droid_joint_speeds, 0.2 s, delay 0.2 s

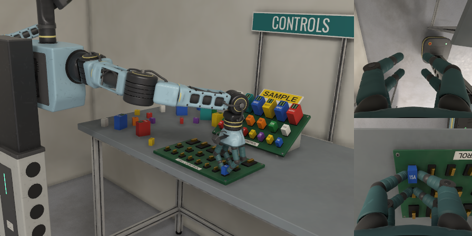R joints 100 106 -109 75 91 -81 -114, 268 -677 40, 1 3 -100, 12 99 3, 12, tips 19 -15 130, 19 14 130, -19 7 128, -19 -7 128. L joints 113 100 -87 132 -75 112 -56, 298 376 222, 0 0 -100, 0 -100 0, 34, tips 19 25 131, 19 -25 131, -19 -25 131, -19 25 131. Torso joints 702. Base. Camera -735 -1256 541, 75 60 -28, 63 -77 2

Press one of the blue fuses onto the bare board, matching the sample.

[-0.02, 0.14, 0.34, 0.37, -0.11, -0.32, 0.21, 0.74, 0.000, -0.032, 0.003, 0.000, 0.026, 0.003, 0.000, 0.049, 0.011, 0.000, -0.049, 0.011, 0.01, -0.01, 0.01, -0.01, 0.01, 0.01, 0.01, 0.69, 0.000, 0.000, 0.000, 0.000, 0.000, 0.000, 0.000, 0.000, 0.000, 0.000, 0.000, 0.000, -0.004, 0.000, 0.000, 0.00]
